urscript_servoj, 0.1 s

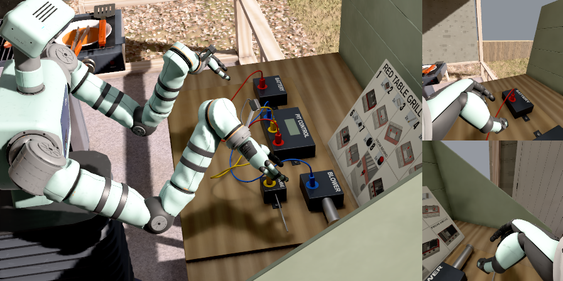R joints 56 12 -3 99 22 -141 154, 626 -263 1052, 71 1 -70, -1 -100 -2, 26, tips 13 13 104, 13 65 105, 6 36 62. L joints 55 -2 -6 110 22 -161 162, 561 194 1069, 70 0 -71, 0 -100 1, 26, tips 13 -12 104, 12 -65 105, 6 -37 62. Torso joints 224. Base. Camera 392 -1287 1936, 6 80 -60, 99 -13 -8
servoj([0.9837, 0.2041, -0.0456, 1.7305, 0.3926, -2.4577, 2.6836]) # right
rq_move(174) # right
set_thumb([0.013, 0.013, 0.104]) # right
set_index([0.013, 0.065, 0.105]) # right
set_middle([0.006, 0.036, 0.062]) # right
servoj([0.9660, -0.0336, -0.1022, 1.9270, 0.3893, -2.8177, 2.8245]) # left
rq_move(172) # left
set_thumb([0.013, -0.012, 0.104]) # left
set_index([0.012, -0.065, 0.105]) # left
set_middle([0.006, -0.037, 0.062]) # left
set_torso([0.224])
set_base([0.000, 0.000, 0.0000])

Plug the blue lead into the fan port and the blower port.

servoj([0.9750, 0.2187, -0.0232, 1.7558, 0.4059, -2.4696, 2.6633]) # right
rq_move(175) # right
set_thumb([0.013, 0.012, 0.104]) # right
set_middle([0.006, 0.037, 0.062]) # right
servoj([0.9558, -0.0321, -0.0744, 1.9800, 0.4021, -2.8573, 2.7972]) # left
rq_move(173) # left
set_thumb([0.012, -0.013, 0.104]) # left
set_index([0.012, -0.066, 0.105]) # left
set_torso([0.225])
set_base([0.000, 0.000, -0.0002])
